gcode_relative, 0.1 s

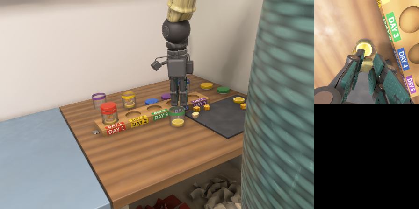R 657 -230 94, 1 0 -100, 66 -75 1, 20. Base. Camera 16 326 447, 74 -54 -40, -61 -79 -8

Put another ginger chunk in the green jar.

G91 G1 X1.1 Y3.1 Z-4.3 A0.0 B0.0 C0.0 S19.2
